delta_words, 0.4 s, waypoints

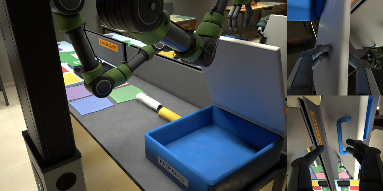R 395 212 1104, 4 100 3, -84 5 -54, 56, tips 0 -37 145, 12 36 146, -12 36 147. L 276 376 1243, 88 39 -26, 41 -38 83, 23, tips 0 19 145, 12 -17 145, -12 -24 147. Base. Camera 1644, -2 42 91, 100 4 0

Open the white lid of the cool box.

R left 53 up 21 near 30 tipaway 10 cw 3 tipright 13 close 1t500500500i500500500m500500500 L right 0 tipleft 1 close 15t500496499i500502499m500509498 B500500500
